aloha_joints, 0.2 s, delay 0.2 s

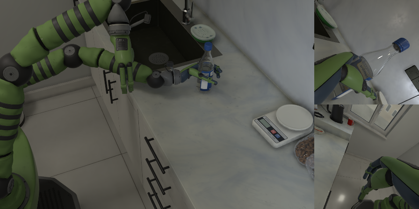R joints -60 42 -81 52 -15 115 88, 546 -253 1185, 0 1 -100, -34 -94 -1, 45, tips 15 11 146, 23 71 144, 6 71 144. L joints 1 74 45 55 9 -32 20, 970 -92 947, 64 -77 0, -77 -64 0, 48, tips 16 -5 149, 22 -76 142, 6 -59 141. Torso joints 269. Camera 293 -1135 1945, 27 68 -68, 92 -38 -2
[0.011, 1.298, 0.792, 0.966, 0.157, -0.564, 0.344, 0.40, 0.016, -0.005, 0.149, 0.022, -0.076, 0.142, 0.006, -0.059, 0.141, -1.040, 0.741, -1.412, 0.916, -0.270, 2.013, 1.540, 0.38, 0.015, 0.011, 0.146, 0.023, 0.071, 0.144, 0.006, 0.071, 0.144, 0.269]

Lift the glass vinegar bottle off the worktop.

[0.015, 1.256, 0.790, 1.004, 0.192, -0.569, 0.329, 0.28, 0.014, -0.024, 0.150, 0.022, -0.066, 0.141, 0.006, -0.052, 0.139, -1.043, 0.739, -1.413, 0.918, -0.271, 2.012, 1.540, 0.38, 0.015, 0.010, 0.146, 0.023, 0.071, 0.144, 0.006, 0.071, 0.144, 0.269]
